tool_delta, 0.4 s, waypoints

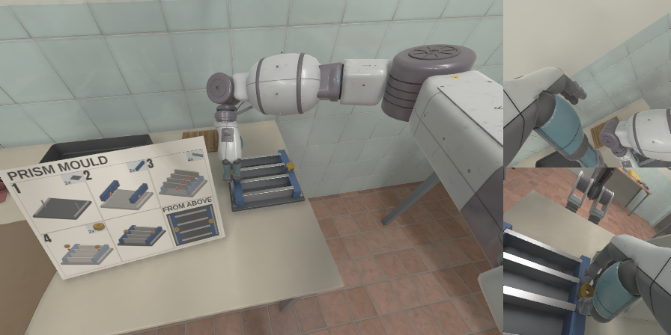R -55 499 417, 1 100 0, -3 0 -100, 19, tips 21 36 153, 30 78 154, 6 72 154. L -36 -14 463, 0 100 0, 20 0 -98, 119, tips 22 14 152, 30 -130 154, 6 -130 154. Base. Head -11 49. Camera 575, 0 75 66, 100 0 0

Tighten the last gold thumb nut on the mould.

R501501500499500559485t504525492i500485495m501493497 L500500500 B500500500 E500500
